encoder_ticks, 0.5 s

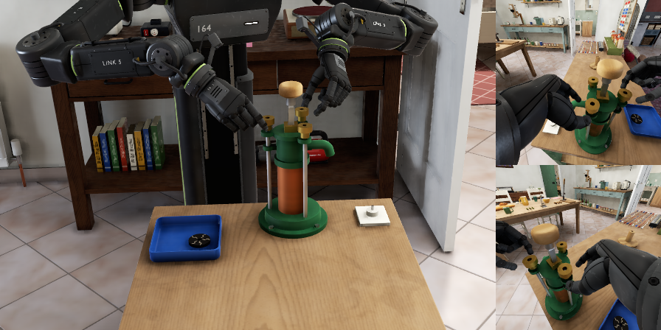R joints 62 49 -67 109 69 -44 60, 535 -63 221, -12 64 -76, 98 19 0, 19, tips 12 17 105, 12 62 105, 5 36 61, -8 34 53, -18 33 49. L joints 51 46 -58 125 35 -65 97, 508 57 224, 13 -63 -77, -98 -19 0, 18, tips 13 -18 104, 13 -61 105, 5 -36 61, -9 -34 53, -18 -34 48. Torso joints 718. Base. Camera 1574 -374 649, -87 24 -43, 29 96 -4
2750,2605,1289,3285,2835,1544,2726,19,12,17,105,12,62,105,5,36,61,-8,34,53,-18,33,49,2623,2569,1387,3475,2442,1305,3148,18,13,-18,104,13,-61,105,5,-36,61,-9,-34,53,-18,-34,48,718,0,0,2048

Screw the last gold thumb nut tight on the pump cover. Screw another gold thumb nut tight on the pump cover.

2750,2614,1291,3278,2854,1548,2704,18,12,20,105,12,59,105,5,36,62,-8,34,55,-18,33,51,2618,2586,1393,3481,2451,1314,3143,18,13,-19,104,13,-59,105,5,-37,63,-9,-34,55,-17,-33,50,718,0,0,2048
